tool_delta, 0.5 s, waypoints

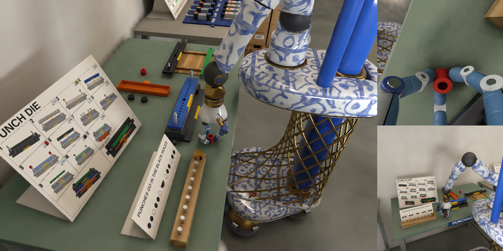R 79 690 719, 0 100 0, -98 0 20, 22, tips 0 -16 147, 19 11 147, -16 9 147. Base. Camera 1530, 0 66 75, 100 0 0

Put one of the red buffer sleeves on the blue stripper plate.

R500510473499500500483t500507496i491494496m510494495 B500500500
